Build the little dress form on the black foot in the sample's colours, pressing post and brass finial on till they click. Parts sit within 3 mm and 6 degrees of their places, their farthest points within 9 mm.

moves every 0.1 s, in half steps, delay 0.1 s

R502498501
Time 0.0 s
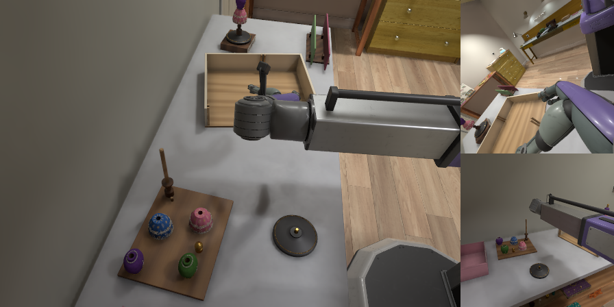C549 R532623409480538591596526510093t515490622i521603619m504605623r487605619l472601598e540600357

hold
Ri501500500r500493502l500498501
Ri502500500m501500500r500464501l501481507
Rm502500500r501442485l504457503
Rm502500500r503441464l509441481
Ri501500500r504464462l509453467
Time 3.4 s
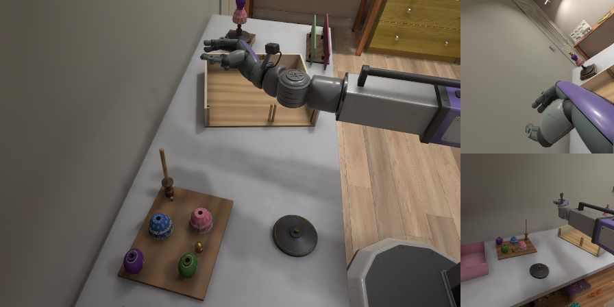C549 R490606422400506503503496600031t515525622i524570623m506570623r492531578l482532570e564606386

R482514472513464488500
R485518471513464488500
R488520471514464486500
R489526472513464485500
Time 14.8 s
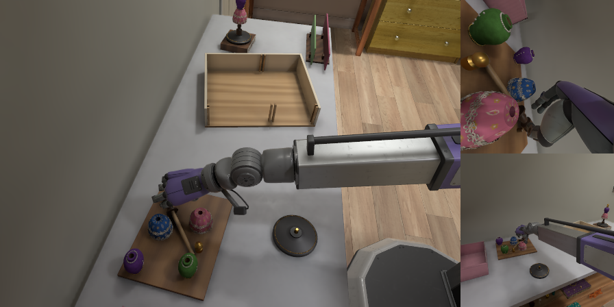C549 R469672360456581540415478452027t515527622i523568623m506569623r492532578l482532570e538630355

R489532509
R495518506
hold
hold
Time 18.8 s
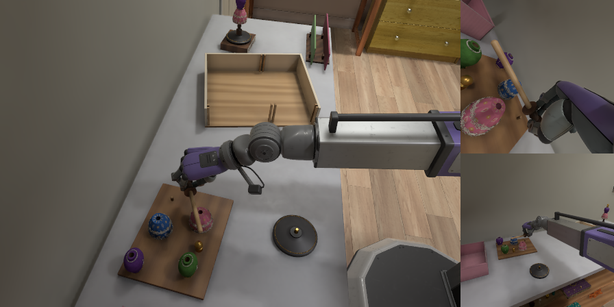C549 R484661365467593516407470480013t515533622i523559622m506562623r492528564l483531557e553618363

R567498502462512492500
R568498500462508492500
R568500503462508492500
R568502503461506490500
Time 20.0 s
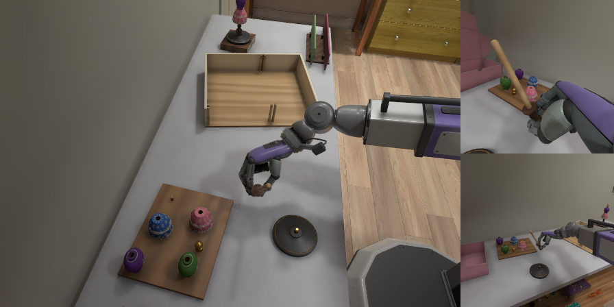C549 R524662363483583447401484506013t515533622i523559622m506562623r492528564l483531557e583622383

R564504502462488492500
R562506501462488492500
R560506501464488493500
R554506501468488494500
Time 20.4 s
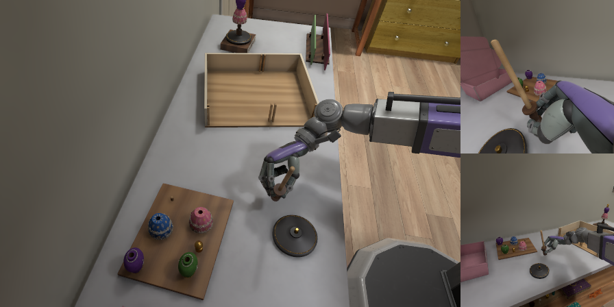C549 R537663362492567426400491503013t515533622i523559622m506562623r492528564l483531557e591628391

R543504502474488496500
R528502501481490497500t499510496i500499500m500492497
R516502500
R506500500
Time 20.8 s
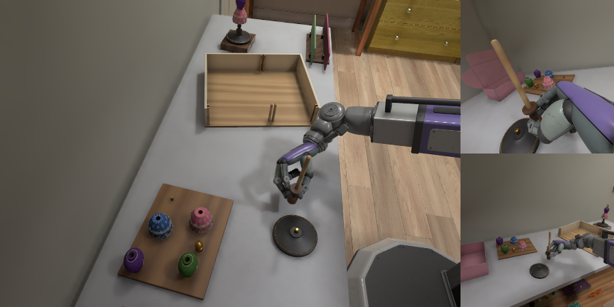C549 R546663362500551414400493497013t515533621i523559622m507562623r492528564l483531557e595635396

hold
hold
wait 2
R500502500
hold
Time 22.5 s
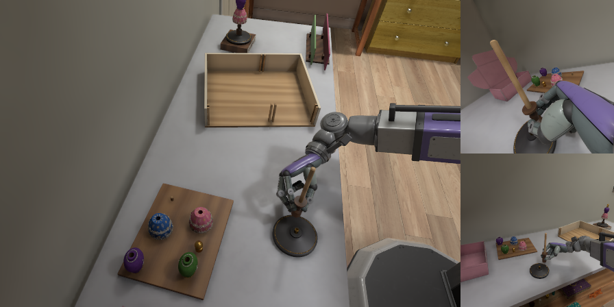C549 R547664349501549413400495496013t515533621i523559622m507562623r492528564l483531557e596636385

R504514477
R502516494
R502516501t500510497m499491496
R500516503
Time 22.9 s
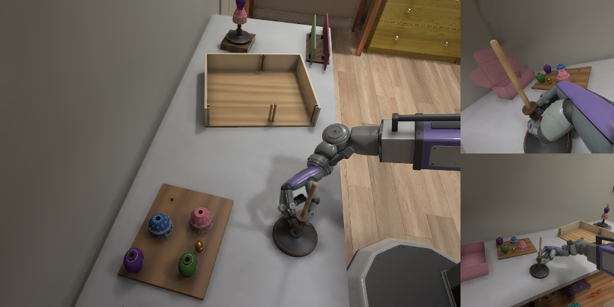C549 R547667344501548412400496496013t515533621i523559622m507562623r492528564l483531557e596638383

R500516500
R502516501
R502510501
hold
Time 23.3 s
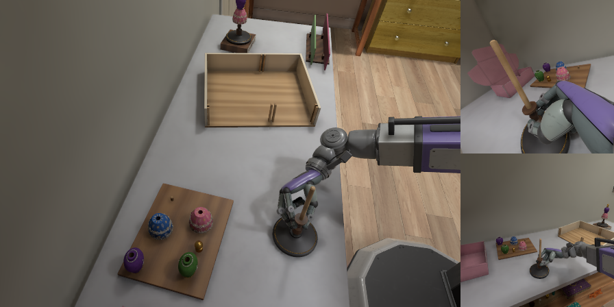C549 R547670344501548412400496496013t515533621i523559622m506562623r492528564l483531557e596641383

hold
hold
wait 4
R502504501t501518493i499494499m499487495r500501499l501500502
R501512498t502529486i498488496m499482491
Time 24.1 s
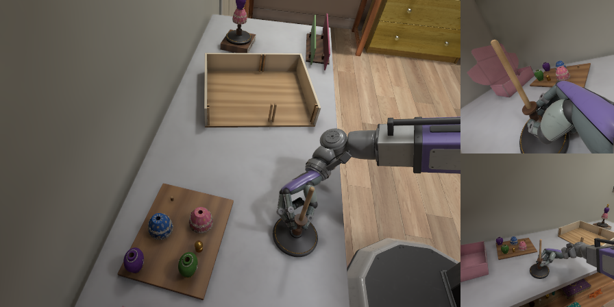C549 R547670344501548412400496496013t515533621i523559622m506562623r492528564l483531557e596641383

R501518498t503531485i498488496m499481491l501500501
R501520498i498488496m498480490
R501524498t501531485
R501526496r499500498
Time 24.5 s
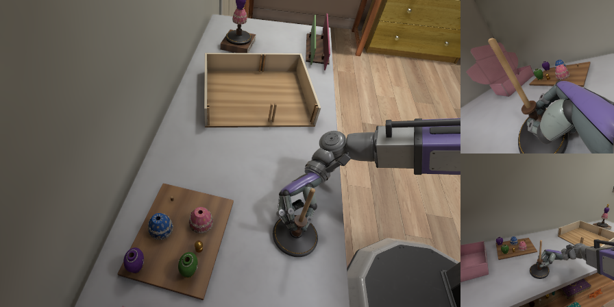C549 R547673345501548412400496496011t518534621i523558622m510561622r492529565l483531557e596643383

R501522496t500531484i498486495m494482492
hold
hold
R498514496
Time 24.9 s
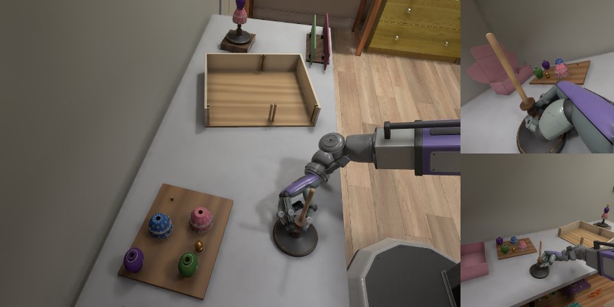C549 R548674345501548412400495496010t525536620i524559622m505563624r492529565l483531557e596645383

hold
R498516496
R498520496
R498522496
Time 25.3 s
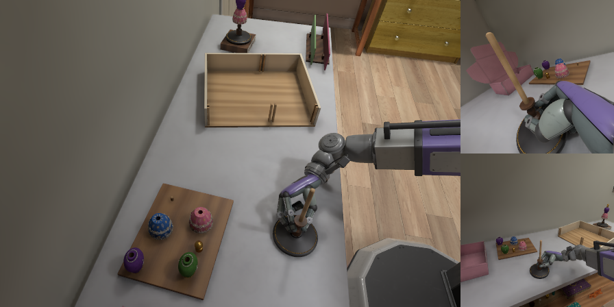C549 R548674345501548412400495496010t525536620i524559622m504563623r492529565l483531557e596645383

hold
hold
R498512496
R498504496
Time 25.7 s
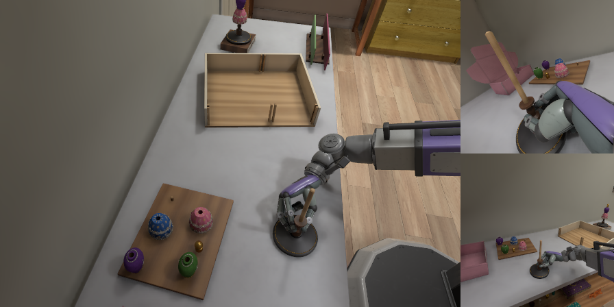C549 R548675345501548412400495496010t526536620i525559622m504563623r492529565l483531557e596645383

R498498499
R498494499
R498494499
R500494500
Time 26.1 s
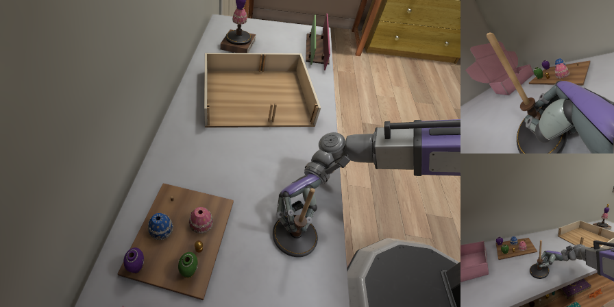C549 R547674344501548412400495496010t523536620i524558622m504563623r492529565l483531557e596644383

hold
hold
Rt500529485i497486495m501480490r500500498
hold
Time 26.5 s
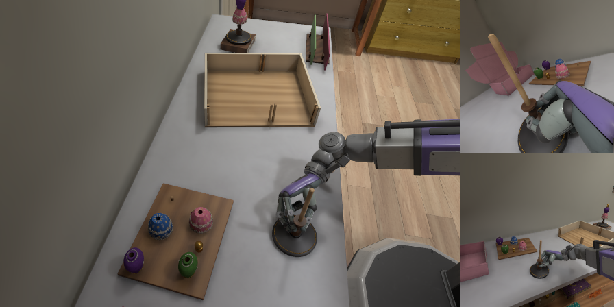C549 R547673344501548412400496496010t522536620i524558622m504563624r492529565l483531557e596644383

hold
R502498501
hold
Rt502530485
hold
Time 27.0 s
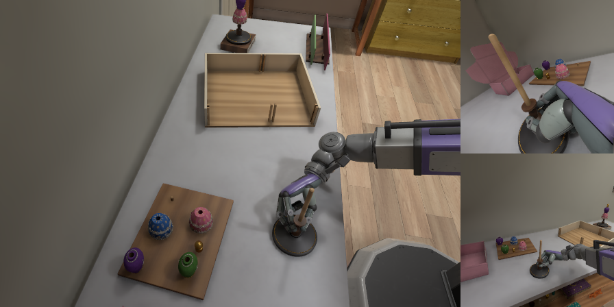C549 R547673344501548412400496496009t522536620i523558622m503563623r492529564l483531557e596644383

hold
Rt497521488i498490496m502487494
R500498503t497515492i498488496m501498500l500501500
Rt497508497i499492498m501502503l500500499
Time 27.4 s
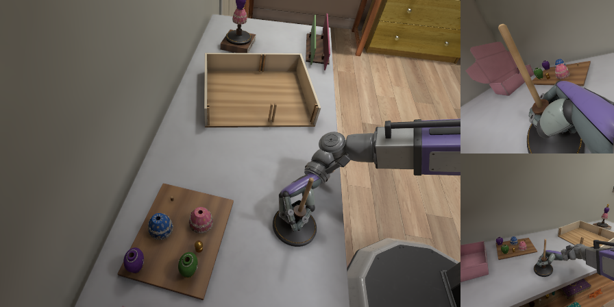C549 R547673344501548412400496496000t521547617i523556621m505546616r492529564l483531557e596643383

Rt499504498i499496499m500501501r500500499
Rt501501499i499500500m500500499r500500501l500500501
Rt501501499i500501500m499500498r500500501
Rt501500499i501503500
Ri501503500m500501499
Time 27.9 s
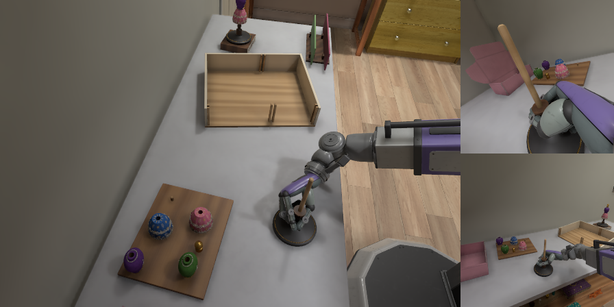C549 R547673344501548412400496496000t521545618i523558622m505547617r492529565l483531557e596643383

Rt500499499i500504500m500501500
Rt500495500m500506501
Rt497486503i500509500m500517504r500500503l501499505
Rt496481504i500513501m501520505r500499506l500500505
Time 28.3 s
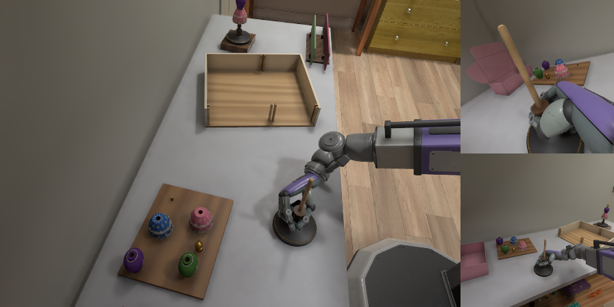C549 R547673344501548412400496496000t521544617i523562622m505550617r492529565l482531557e596643383

Rt496484504m501516505r499502509l500501509
Rt497490502l500501507
Rt498495501i500501500m501504501r499502505l500501503
Ri500499500r500501503l500501502
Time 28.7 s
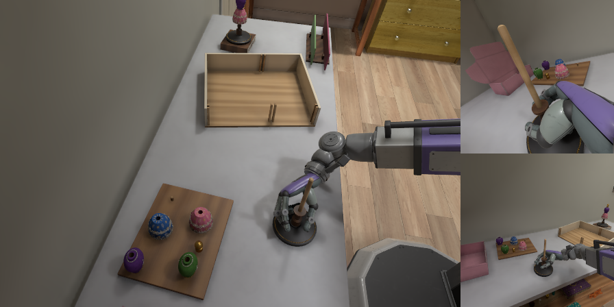C549 R547673344501548412400496496033t516524622i523574623m506571623r491530575l482531566e596643383

Rt499498500m500502500r500501502l500501502
Rl500501504
Rr500500501
R502498501
hold
R502498504l500500501
R502496504
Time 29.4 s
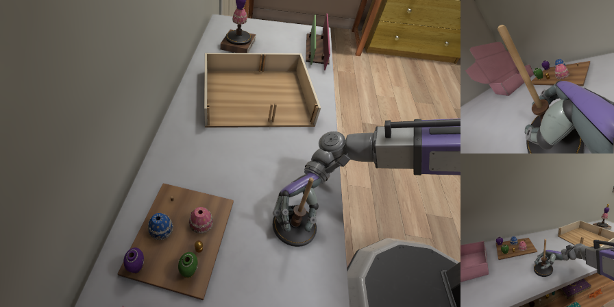C549 R547673345501548412400496496036t515522622i523573623m506573623r491531578l482532570e596643383

R500496506
R502496507
hold
R502498504
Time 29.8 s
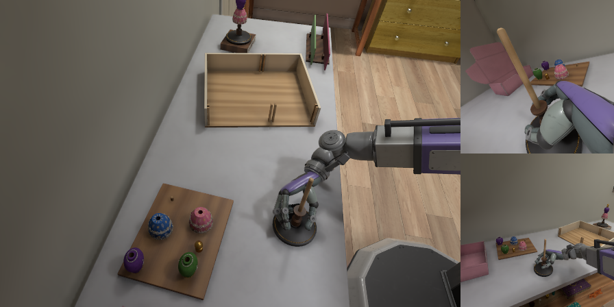C549 R547673346501548412400496496036t515522622i523573623m506573623r491531579l482532570e596643384

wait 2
R500498500
R500498503
R501494517
R500490537
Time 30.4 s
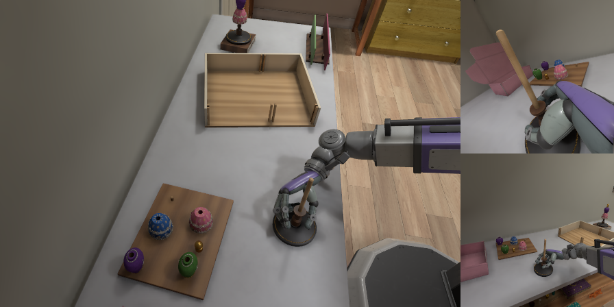C549 R547673346501548412400496496036t515522622i523573623m506573623r491531579l482532570e596643384

R499482562
R493476579t500498500i500502500m500502500
R473470574503506500500t500494500i500505500m500506500
R446466554504510498500t500491500i500508500m500509500
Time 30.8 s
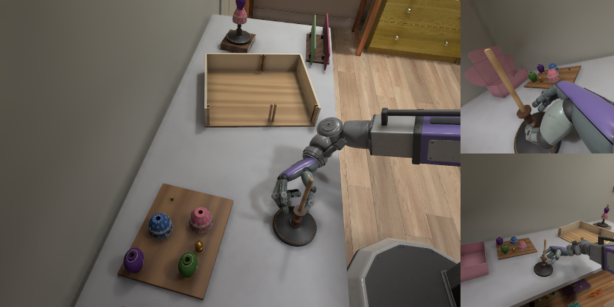C549 R547670357501548412400496496037t515522622i523574623m506574623r491531579l482532570e595641393

R420466526507516498500t500490500i500510500m500510500
R401470505508518497500t500489500i500510500m500510500
R390478493508520497500i500508500m500507500
R387486491508522497500
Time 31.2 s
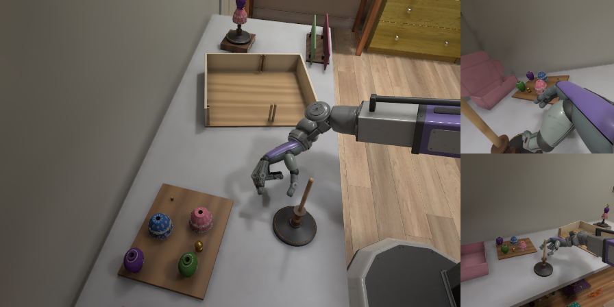C549 R529663364493553415400498507063t515508622i523587623m506587623r491531579l482532570e580633396

R389496492508524497500i500501500
R390502493510524498500
R394510491510522498500
R403514491508520499500
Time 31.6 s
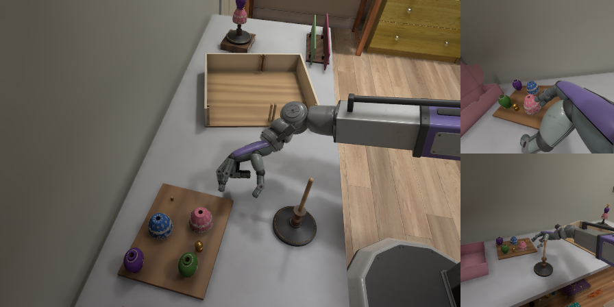C549 R506663363483558420402500521068t515506622i523589623m506589623r491531579l482532570e564631390

R424516493507516498500
R449514496504512498500
R476506498
hold
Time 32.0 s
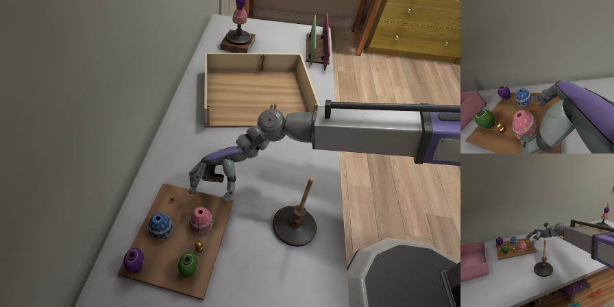C549 R493666362477561424404501529068t515506622i523589623m506589623r491531579l482532570e555632387

R501498498
hold
hold
R499508492
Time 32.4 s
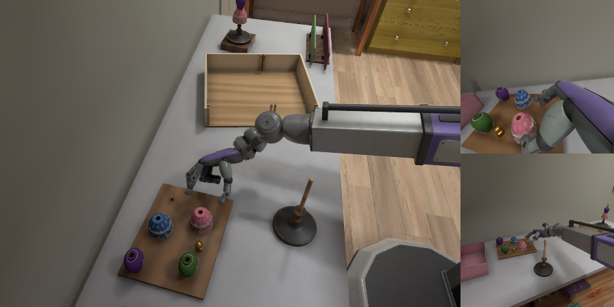C549 R492666361476561425405500531068t515506622i523589623m506589623r491531579l482532570e554632386

R497518479
R492530467
R490534462t500501500m500498500
R491532464t500504500i500497500m500495500
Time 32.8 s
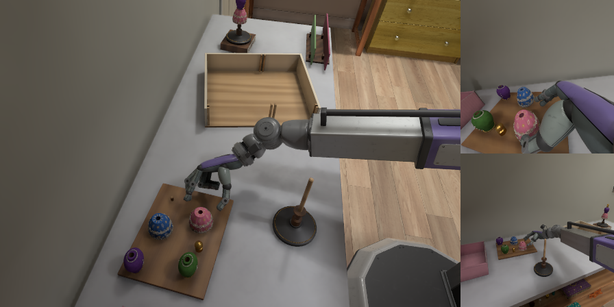C549 R491670358476561425405500531068t515506622i523589623m506589623r491531579l482532570e553635383

R494524474t500508500i500493500m500492500
R497512485t500510500i500491500m500490500
Rt500509500i500490500m500489500
Rt500506500i500490500m500495500
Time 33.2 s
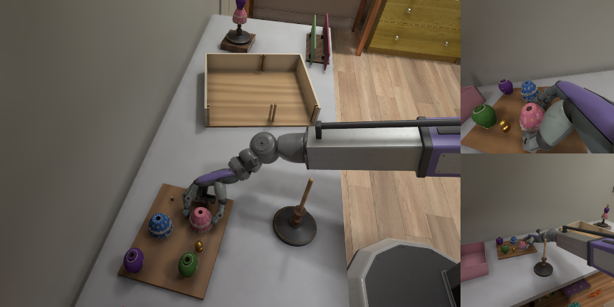C549 R489675352476561425405500531051t515514622i523581623m506580623r491531579l482532570e552640378

Rt500498500i500501500m500499500r500500499
Rt500503499i500502500m500497499r500499496l501500498
Rt500508499i500499500m500495499l501499496
Rt500509499r500499496l502499496
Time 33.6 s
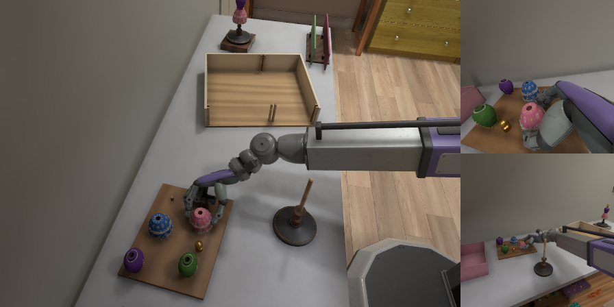C549 R489675352476561425405500531050t516513622i523578623m506579623r491531578l482532569e552640378

Rt500513498i500493499m500490498r500499496l501499496
Ri500493499m500489498r500499496l501499496
Rr500499496l501499496
Ri499496500r500499496l501500496
R502488501r500499496l501500497
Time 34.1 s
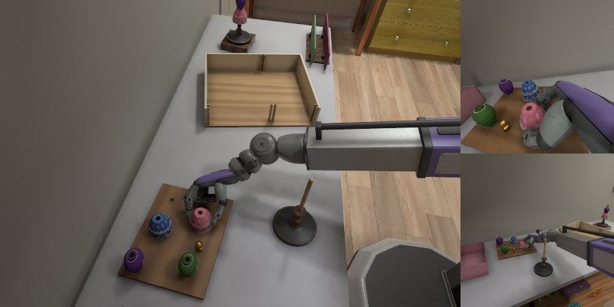C549 R489675352476561425405500531046t516514622i524574623m507577623r492529571l484530562e552640378

R502472501r500499496l500500497
R510450501500498500500t500514497r500499496
R527430499502492501500
R548420502502488501500t499513498r500500497l500501499
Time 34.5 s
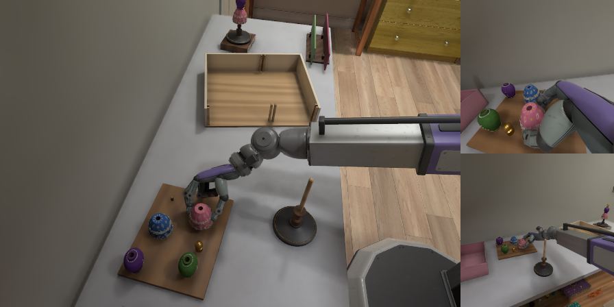C549 R490669352477562425404500530046t516515622i523575623m507578623r492528567l483530558e552636378

R567418502500482500500
R580420502500480500500
R582422502500478500500r500501497
R585422502500476500500
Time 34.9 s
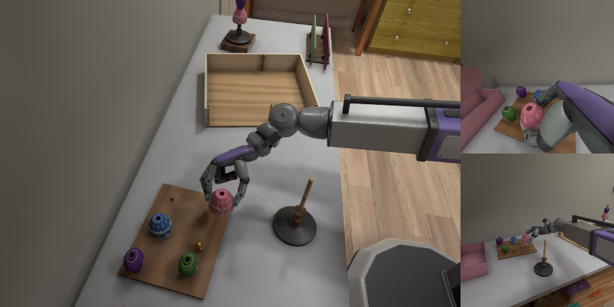C549 R506651352487562423401500517046t515515622i523575623m507578623r492528565l483531557e564619382

R582424502500476500500
R584422503500476500500
R582422502500478500500
R580424502500478500500
